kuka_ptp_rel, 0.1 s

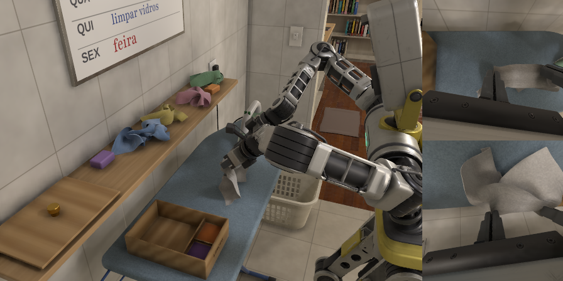R joints 120 33 -122 119 -123 53 -93, 505 -81 1020, 67 17 -72, -25 97 0, 2. L joints 122 26 -124 114 -119 45 -97, 513 42 1021, 64 -25 -72, -37 -93 0, 2. Torso joints 406. Base. Camera 236 941 1653, 30 -81 -50, -94 -33 -2

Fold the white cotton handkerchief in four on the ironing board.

R: PTP_REL {A1 -0.65, A2 0.10, A3 -0.19, A4 1.11, A5 -1.56, A6 0.58, A7 1.46}
R: GRIP(5.5)
L: PTP_REL {A1 -0.09, A2 -0.15, A3 -0.68, A4 1.15, A5 -1.69, A6 0.15, A7 2.02}
L: GRIP(0.0)
